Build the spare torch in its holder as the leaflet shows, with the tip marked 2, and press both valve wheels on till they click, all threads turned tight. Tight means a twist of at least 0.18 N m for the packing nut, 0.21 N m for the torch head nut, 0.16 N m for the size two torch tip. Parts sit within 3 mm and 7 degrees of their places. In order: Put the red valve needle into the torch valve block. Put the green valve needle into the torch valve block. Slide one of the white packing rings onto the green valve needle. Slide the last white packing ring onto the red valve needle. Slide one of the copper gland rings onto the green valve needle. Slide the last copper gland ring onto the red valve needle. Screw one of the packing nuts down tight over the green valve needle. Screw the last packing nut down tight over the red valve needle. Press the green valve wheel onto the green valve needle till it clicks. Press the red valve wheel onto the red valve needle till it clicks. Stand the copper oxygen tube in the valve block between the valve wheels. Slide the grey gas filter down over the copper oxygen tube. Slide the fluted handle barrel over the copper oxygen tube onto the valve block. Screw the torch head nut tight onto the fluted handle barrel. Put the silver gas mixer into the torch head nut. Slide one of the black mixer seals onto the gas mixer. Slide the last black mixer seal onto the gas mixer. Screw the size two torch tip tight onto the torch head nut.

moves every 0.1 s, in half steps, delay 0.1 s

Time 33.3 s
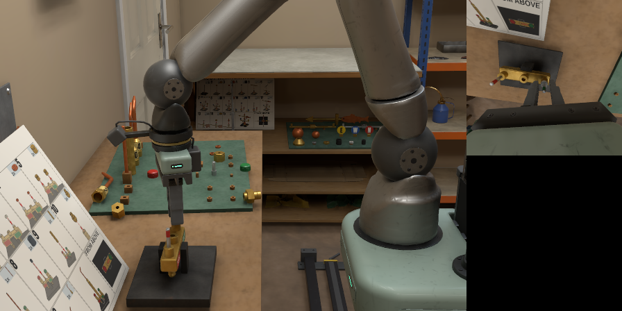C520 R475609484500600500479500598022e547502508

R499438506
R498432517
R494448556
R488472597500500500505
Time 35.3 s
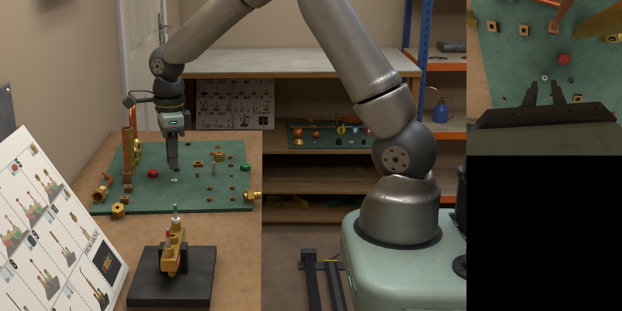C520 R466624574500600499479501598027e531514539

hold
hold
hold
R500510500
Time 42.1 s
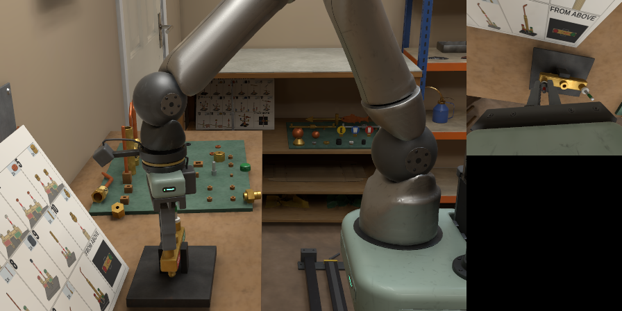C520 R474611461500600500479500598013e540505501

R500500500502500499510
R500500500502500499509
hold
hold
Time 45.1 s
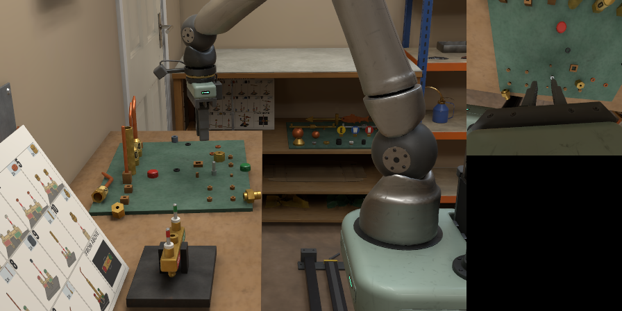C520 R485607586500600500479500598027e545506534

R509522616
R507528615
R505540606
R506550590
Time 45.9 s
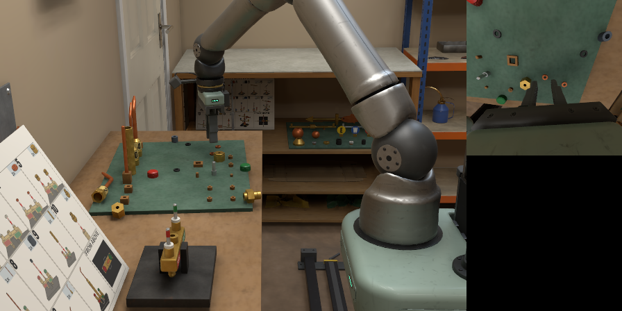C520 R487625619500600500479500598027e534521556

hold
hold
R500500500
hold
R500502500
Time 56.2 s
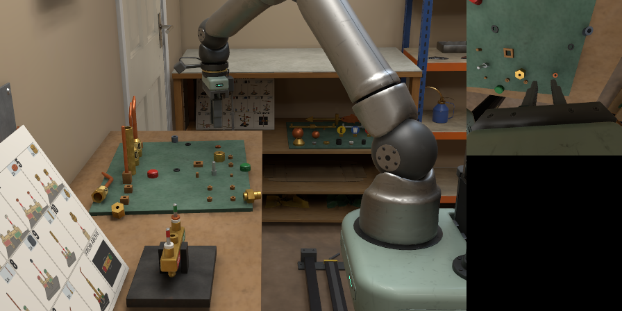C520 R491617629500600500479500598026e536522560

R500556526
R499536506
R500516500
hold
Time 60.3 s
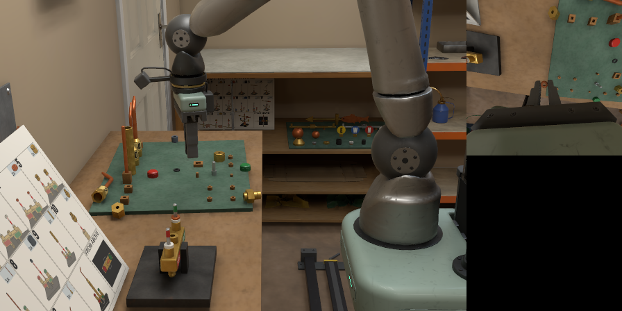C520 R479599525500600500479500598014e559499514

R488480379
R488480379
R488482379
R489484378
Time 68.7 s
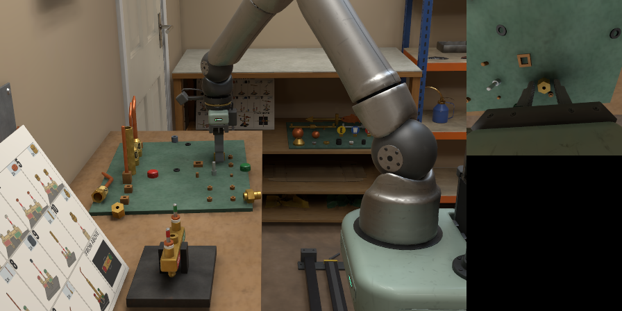C520 R492630608500600500498500600040e536516551

R499500498498500501460
R500500500
R501500502500500500500
hold
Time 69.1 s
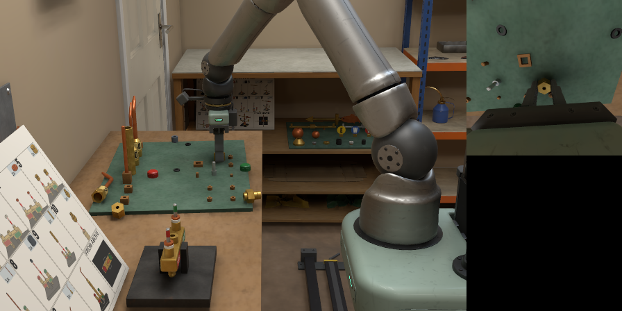C520 R492630608500600500498500600026e536516551

hold
hold
R500480500
R500458500500498500500
R500428500500490500500
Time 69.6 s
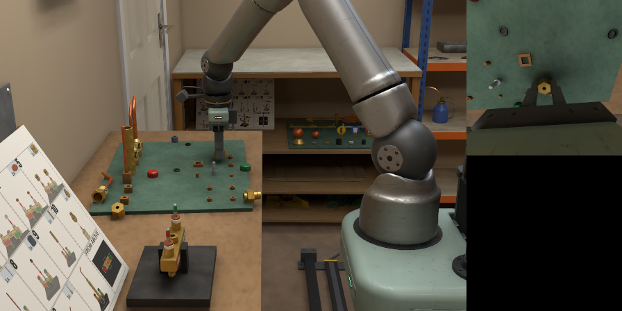C520 R492626607500600500497500600026e537515549

R499404498500478500500
R496392485500466500500
R488394466500454500500
R476422432500446500500
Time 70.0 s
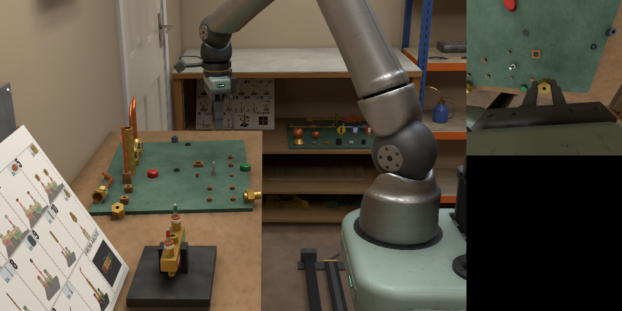C520 R491604604499600500472500596026e546508542

R466454404500442500500
R460480389499436498500
R460492383499432498500
R459496382500428500500
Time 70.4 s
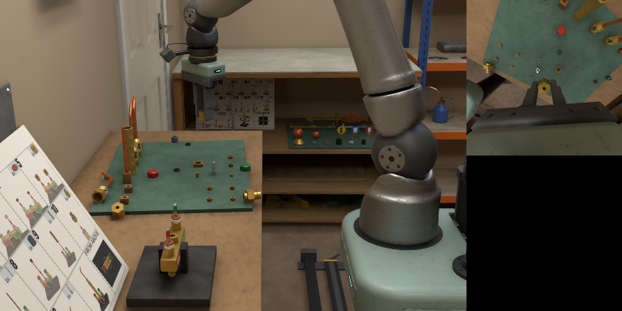C520 R482597581500600500431500572026e550503532

R459496382500426500500
R465496382500426500500
R470496380500426500500
R480496380500424500500
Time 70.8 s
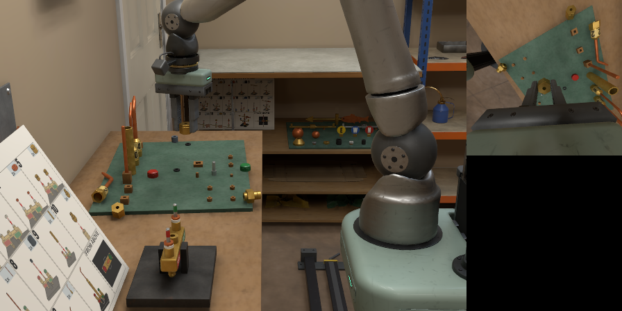C520 R474596554500600501402500522026e552502525

R490496379498424501500
R501496376498428501500
R509496377500430500500
R512496378499432498500
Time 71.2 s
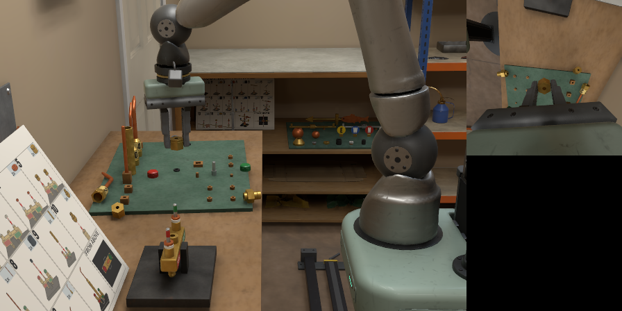C520 R473596527500600501406500466026e555500519

R515496378499436498500
R516496377500442500500
R515496378500446500500
R514498381500454500500
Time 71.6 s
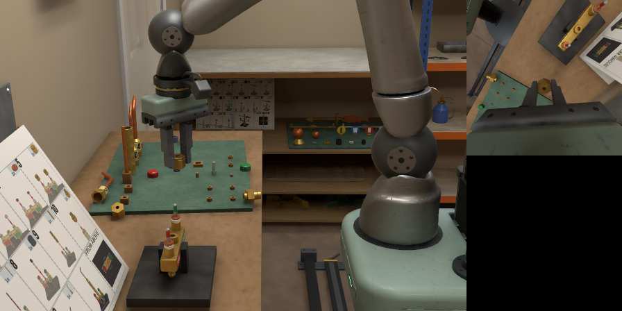C520 R476595500500600501431500428026e557499514

R514504389497462500500
R509520421497478500500
R503534459500492500500
R502528486
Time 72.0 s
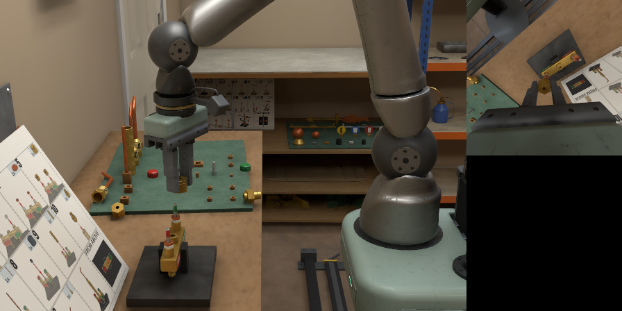C520 R478599482500600501446500416026e553500511

R500514497
hold
hold
hold
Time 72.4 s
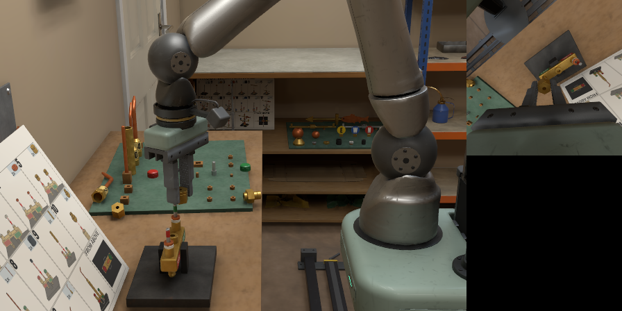C520 R478601482500600501446500416026e552500512

hold
R497500503
R493502503
R491504505497500500500
R491504505
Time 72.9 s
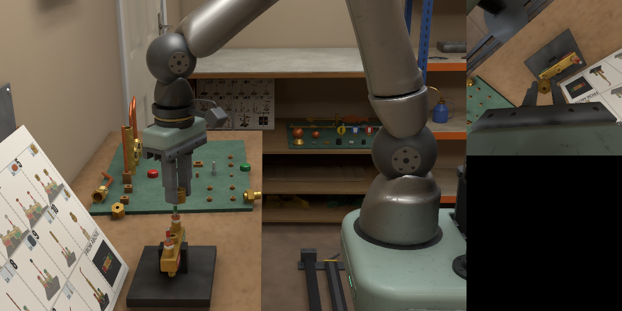C520 R476601483500600499446499416026e551501512

R492506506
R495508504
R498508501
R500508500
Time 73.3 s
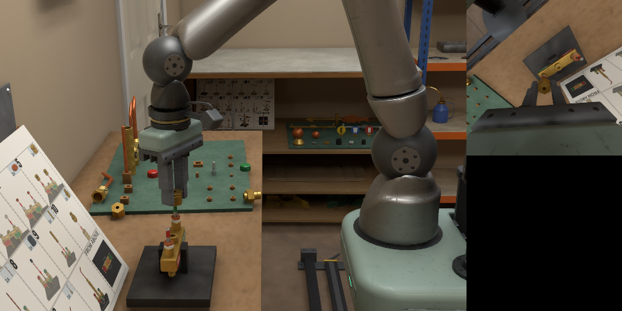C520 R475603483500600499446499416026e550501512

R500510500
R500510500
R500510500
R500510500
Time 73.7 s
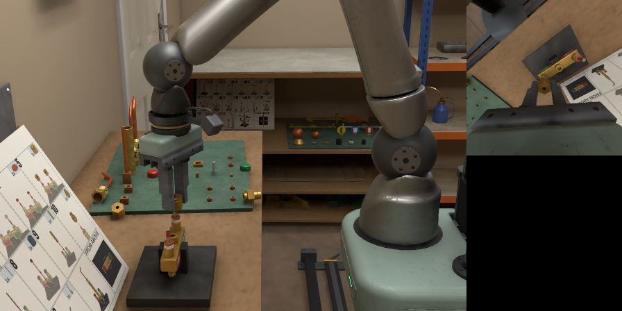C520 R475605483500600499446499416026e548501513

R500510500
R500510500
R500510500
R500510503
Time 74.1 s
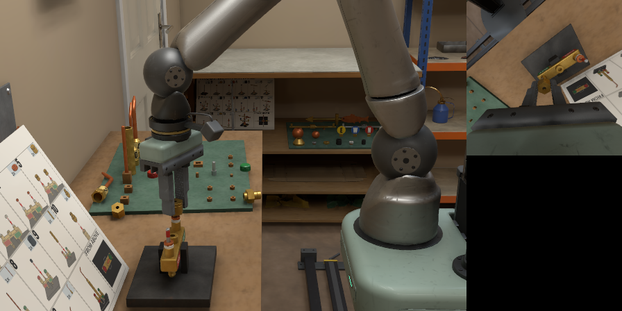C520 R475608483500600499446499416026e547502513

R500510503
R500510500
R500510500
R500510500
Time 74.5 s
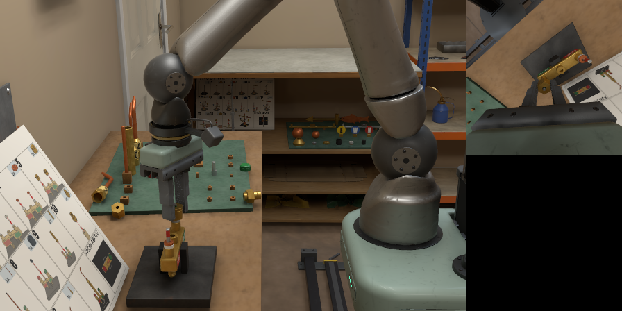C520 R475610484500600499446499416026e546502513

R500510500
R500510500
R500510500
hold
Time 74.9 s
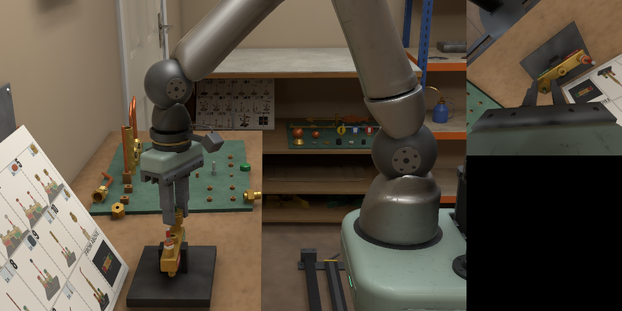C520 R475612484500600499446500416026e545503513

hold
R500502500500548500500
R500504500500596500500
R500504500500614500500
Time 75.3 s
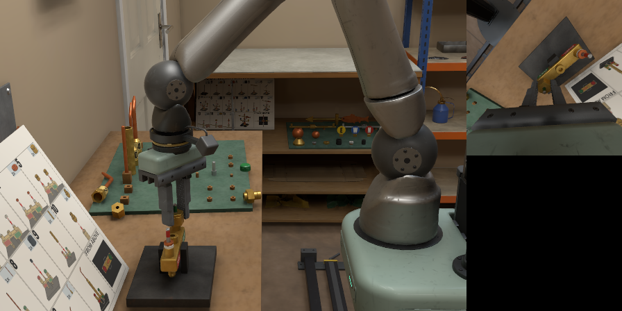C520 R475612484500600499414499449026e545503512

R500504500500616500500
R500504500500616500500
R500504500500616500500
R500504500500616500500
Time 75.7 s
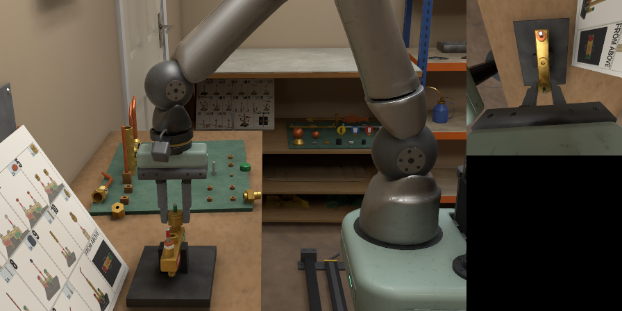C520 R475612484499600500403499523026e546502509

R500504500500616500500
R500504500500616500500
R500504500500616500500
R501504502500616500500
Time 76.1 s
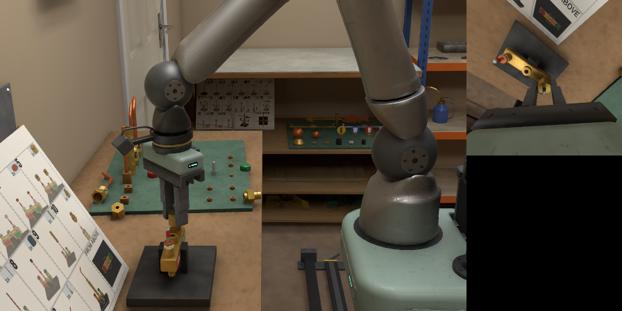C520 R475612484499600500455499589026e547502506

R501504502500616500500
R501504502500616500500
R501504502500616500500
R501504502500616500500
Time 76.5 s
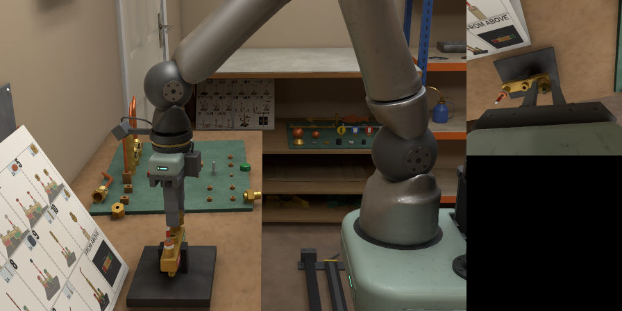C520 R475612484500600501540500592026e547502504

R501504502500616500500
R501504502500614500500
R500504500500614500500
R500504500500616500500
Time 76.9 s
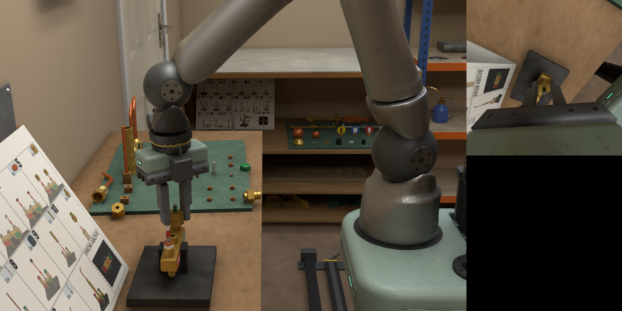C520 R475612484501600500598499519026e547502501

R500504500500616500500
R500504500500616500500
R500504500500616500500
R500504500500616500500
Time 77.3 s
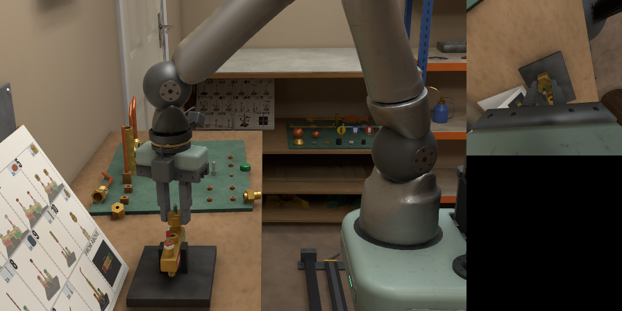C520 R475612484501600500584499445026e548502499

R500504500500608500500
R500504500500568500500
R500504500500526500500
hold
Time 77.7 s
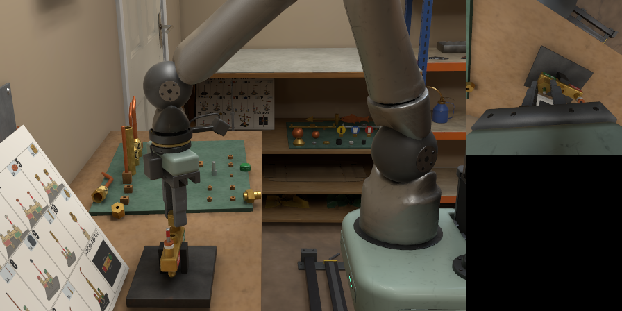C520 R475612484501600500545499411026e548502497

hold
R500500500
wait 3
R500502500500450500510
R500504500500400500507
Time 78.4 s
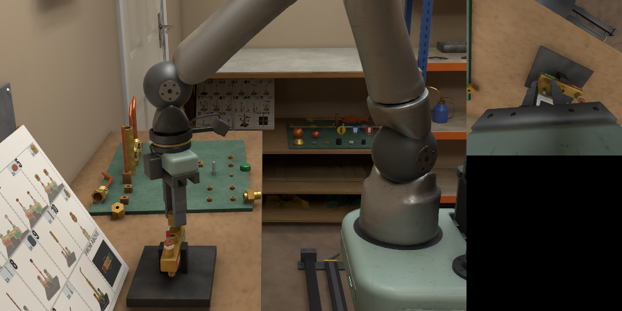C520 R475612484501600500558500419036e548502498

R498502501500384500500
R500500500500382500500
R500500500500382500500
R500500500500384500500
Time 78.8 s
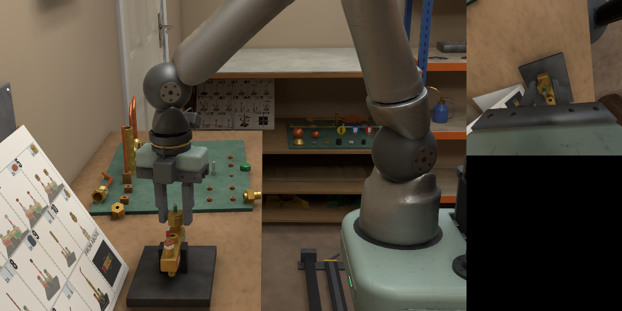C520 R475612484500600500600500494033e548502500

R500500500500382500500
R500500500500382500500
R500500500500384500500
R500500500500382500500
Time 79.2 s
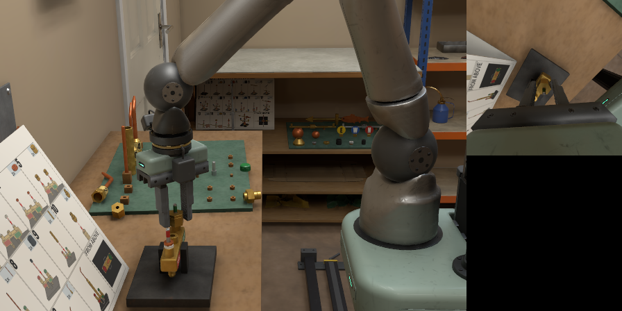C520 R475612484500600501558500581033e547502503

R500500500500382500500
R500500500500382500500
R500500500500382500500
R500500500500384500500
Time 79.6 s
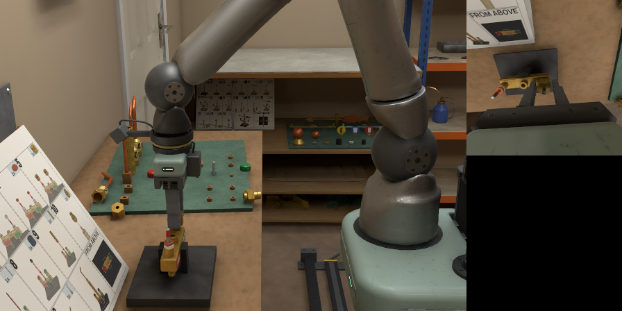C520 R475612484499600500483500599033e547502505

R500500500502384499500
R500502500502382499500
R499500498500382500500
R500500500498384501500
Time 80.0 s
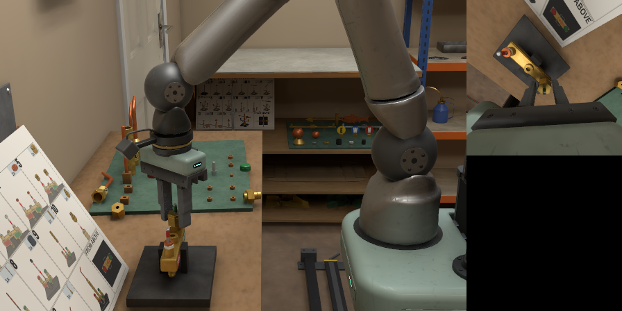C520 R475612484500600500412500548033e546502508

R500500500500384500500
R500500500500382500500
R500500500500382500500
R500500500500382500500
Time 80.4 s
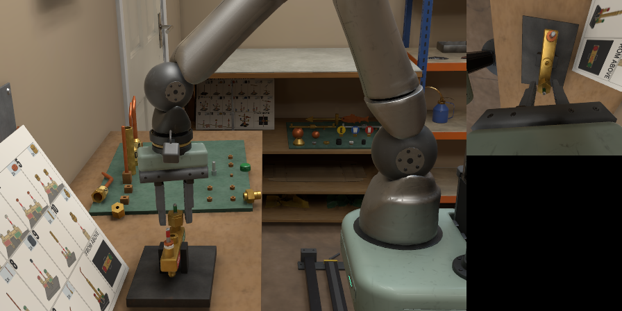C520 R475612484500600499408500462033e545503511

R500500500500382500500
R500500500500400500467
R500500500500482500500
R500500500500570500500
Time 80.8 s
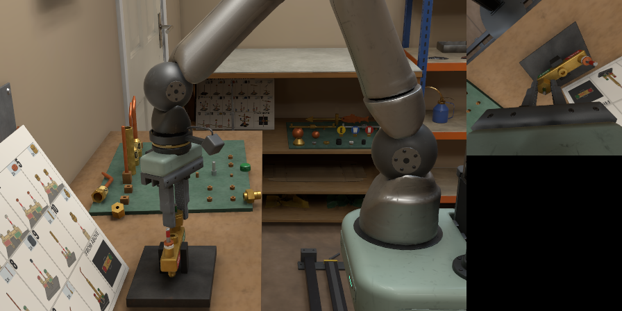C520 R475612484500600499437500423026e544503513

R500500500500610500500
R500500500500618500500
R500500500500618500500
R500500500500618500500
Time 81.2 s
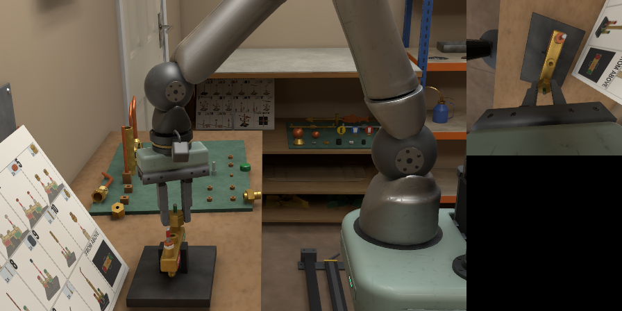C520 R475612484500600500400500501026e545503510

R500500500500618500500
R500500500500618500500
R500500500500618500500
R500500500500618500500
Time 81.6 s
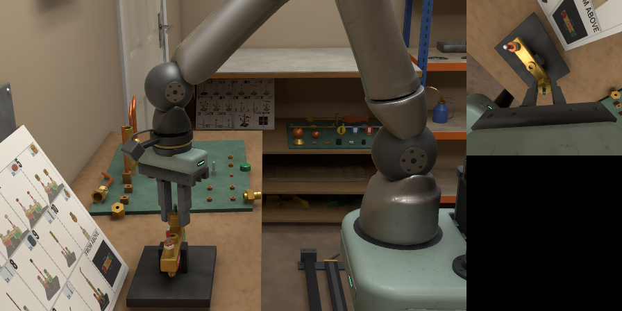C520 R475612484499600500439500579026e546502507

R500500500500618500500
R500500500500618500500
R500500500500616500500
R500500500500616500500
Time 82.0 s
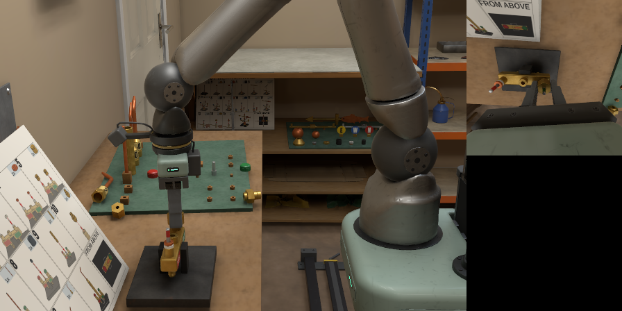C520 R475612484500600500523500597026e547502504

R500500500500618500500
R500500500500618500500
R500500500500618500500
R500500500500618500500
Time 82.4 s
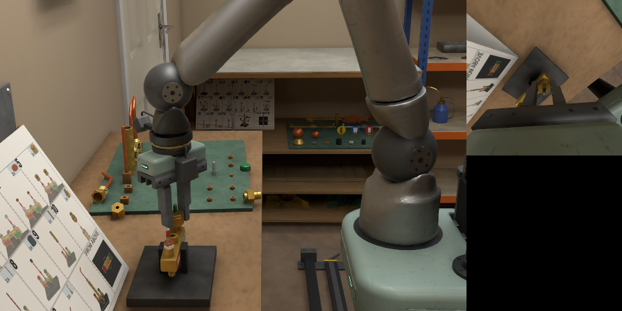C520 R475612484500600501586500552026e547502502

R500500500500616500500
R500500500500616500500
R500500500500618500500
R500500500500618500500
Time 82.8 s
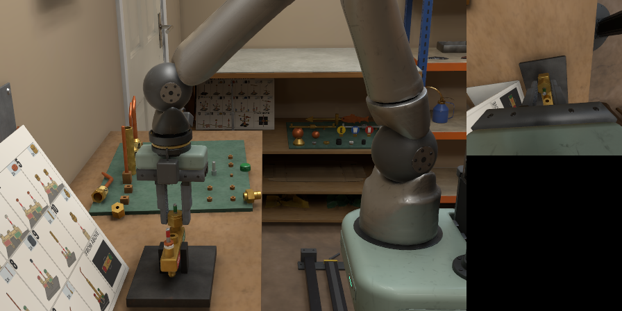C520 R475613484501600500594500466026e548502499

R500500500500618500500
R500500500500610500500
R500500500500568500500
hold
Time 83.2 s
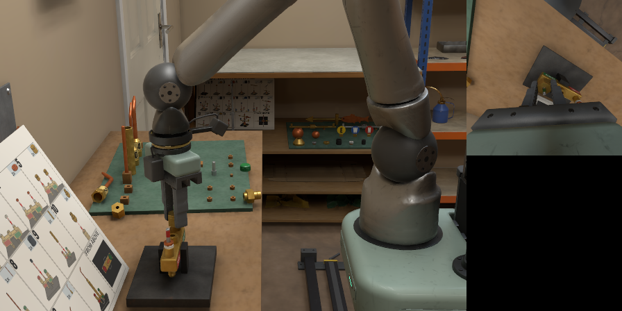C520 R475613484501600500546500411026e548503497

R500500500500504500500
hold
hold
R500500500500450500510
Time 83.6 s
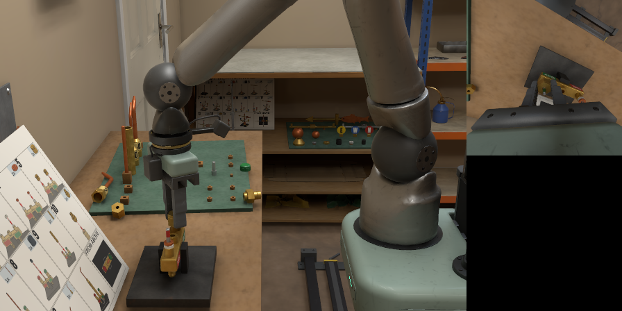C520 R475613484501600500545500411026e548503497

R500500500500400500506
R500500500500382500500
R500500500500382500500
R500500500500382500500
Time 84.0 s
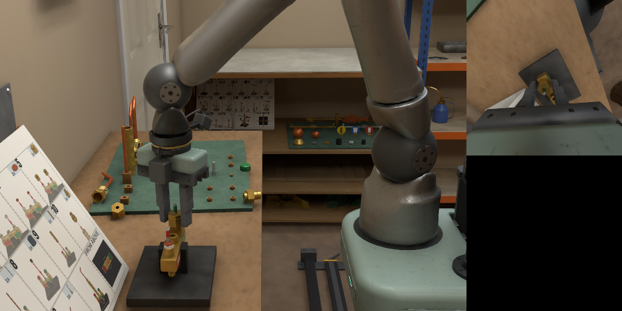C520 R475613484500600500596500472032e548502499

R500500500500382500500
R500500500500382500500
R500500500500384500500
R500500500500382500500
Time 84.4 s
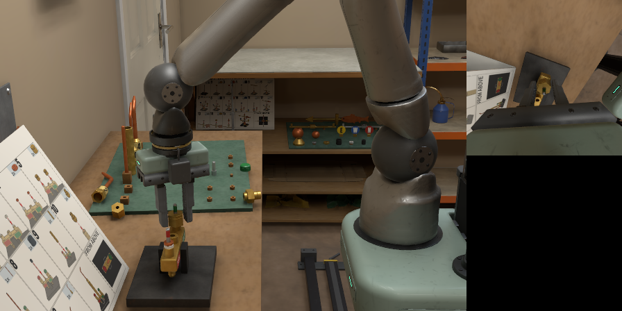C520 R475613484500600501582500558032e547502502

R500500500500382500500
R500500500500382500500
R500500500502382499500
R500500500502384499500
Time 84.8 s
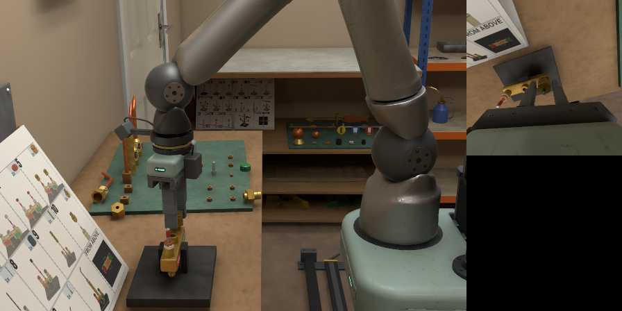C520 R475613484500600501505499600032e547502505

R498500501500384500500
R498500501500382500500
R500500500500382500500
R500500500500382500500
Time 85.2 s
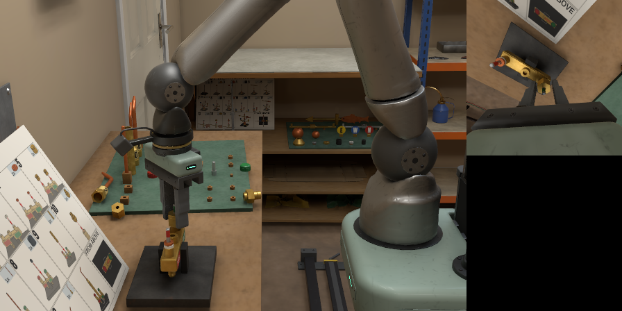C520 R475613484499600500419499558032e546502507

R500500500500382500500
R500502500500382500500
R500500500500382500500
R500500500500384500500
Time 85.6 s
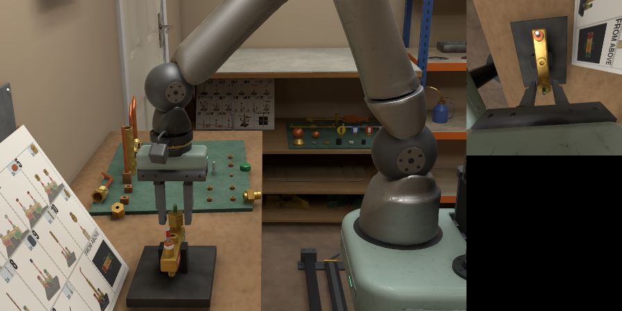C520 R475613484499600499401499483032e545503510

R502500499500384500500
R500500500500382500500
R500500500500398500468
R500500500500482500500
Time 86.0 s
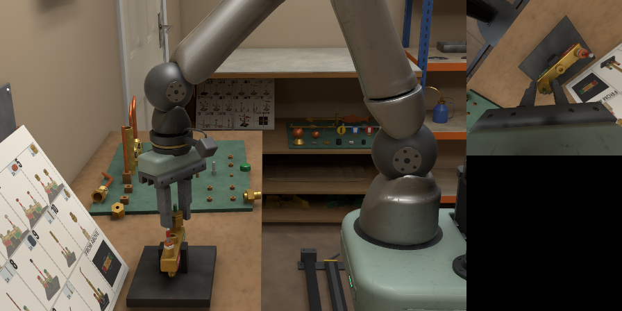C520 R475613484500600499448499415026e544503513

R500500500500570500500
R500500500500610500500
R500500500500618500500
R500500500500618500500
